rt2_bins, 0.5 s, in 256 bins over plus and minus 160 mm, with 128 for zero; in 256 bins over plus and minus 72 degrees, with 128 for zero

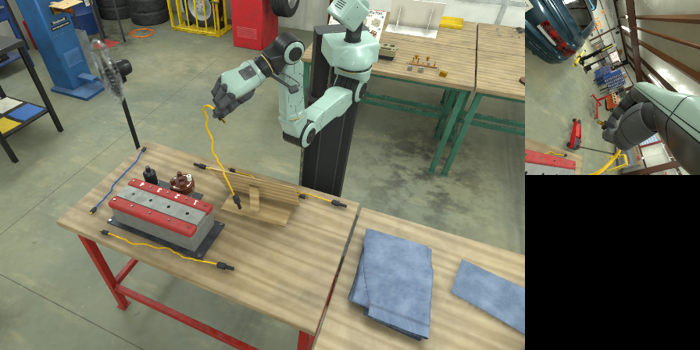R 493 -551 628, -16 -58 -80, 65 -68 35, 4, tips 21 40 148, 21 71 150, 8 54 74, -13 52 67. Base. Camera 1383 -544 1186, -73 9 -67, 14 99 -2

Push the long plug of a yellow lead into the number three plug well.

0 26 65 151 121 136 123 255 128 131 127 128 125 127 128 128 128 128 128 128 128 128 128
